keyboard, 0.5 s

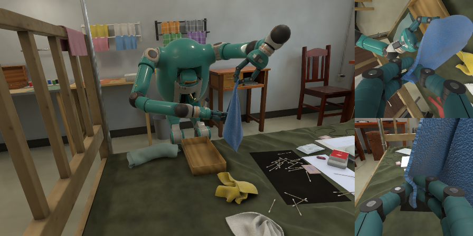R 230 329 965, 98 19 7, 7 -3 -100, 0, tips 0 -9 147, 12 7 148, -12 6 148. L 268 146 902, -61 76 20, 63 63 -45, 0, tips 0 6 146, 12 -8 148, -12 -7 147. Base. Camera 597, -2 32 95, 100 6 0

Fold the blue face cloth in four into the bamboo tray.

R> a1 f1
